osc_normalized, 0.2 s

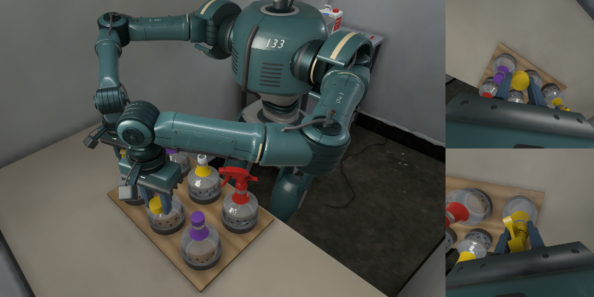R 477 -159 154, 0 -1 -100, 38 -93 1, 31. L 545 106 251, 0 0 -100, 35 -94 0, 32. Base. Camera 730 486 748, -53 -54 -65, -70 71 -1

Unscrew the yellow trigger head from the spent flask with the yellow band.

[-0.004, 0.000, 0.002, -0.007, 0.004, 0.484, 1.00, 0.000, 0.000, 0.000, 0.000, 0.000, 0.000, 1.00, 0.000, 0.000, 0.000]
